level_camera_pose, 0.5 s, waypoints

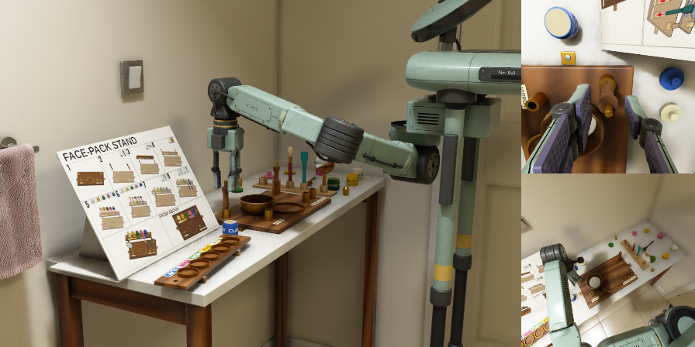R -95 410 1718, -1 100 1, -88 -2 47, 37. Base. Camera 1324, 0 22 98, 100 0 0
R476603679499600501412498547037 B500500500

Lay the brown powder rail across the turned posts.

R475601659500600501410499544094
